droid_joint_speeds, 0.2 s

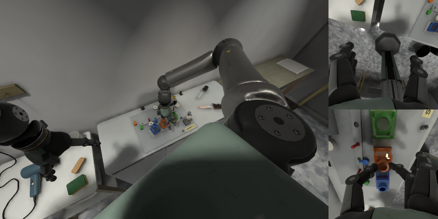R joints 89 54 -124 105 -57 -8 -44, 449 -324 109, -1 0 -100, -100 -3 1, 22, tips 0 -21 145, 23 80 145, 0 19 146, -23 80 145. L joints 122 33 -107 131 -73 21 -83, 391 124 381, 0 0 -100, 0 -100 0, 126, tips 0 76 145, 23 -74 147, 0 -74 147, -23 -74 147. Torso joints 882. Base. Head -39 53. Camera 113 -48 800, 46 -38 -80, -63 -78 0

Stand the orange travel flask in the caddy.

[-0.01, 0.00, 0.00, -0.01, 0.01, 0.00, -0.01, 0.82, 0.000, -0.061, 0.019, 0.000, 0.000, 0.000, 0.000, 0.086, 0.030, 0.000, 0.000, 0.000, 0.00, 0.00, 0.00, 0.00, 0.00, 0.00, 0.00, 0.00, 0.000, 0.000, 0.000, 0.000, 0.000, 0.000, 0.000, 0.000, 0.000, 0.000, 0.000, 0.000, 0.000, 0.000, 0.000, 0.00, 0.00, 0.00]
